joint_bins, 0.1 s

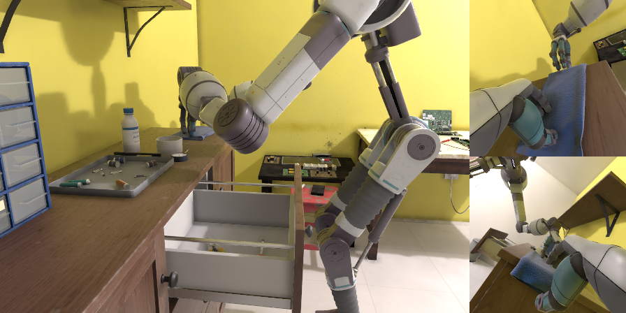R joints 47 53 -34 67 144 -86 -106, 614 -381 230, 2 71 -70, 4 70 71, 74, tips 21 11 153, 30 105 155, 6 105 154. L joints 61 17 -55 100 42 -69 0, 645 -153 249, 2 -2 -100, -50 87 -3, 43, tips 22 -27 153, 30 -90 154, 6 -90 154. Torso joints 482. Camera 233 1221 520, 16 -95 -26, -99 -16 -1

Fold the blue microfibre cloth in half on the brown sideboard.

128 128 128 128 128 128 128 157 128 128 128 128 128 128 128 128 128 128 130 129 129 129 128 127 96 128 128 128 128 128 128 128 128 128 128
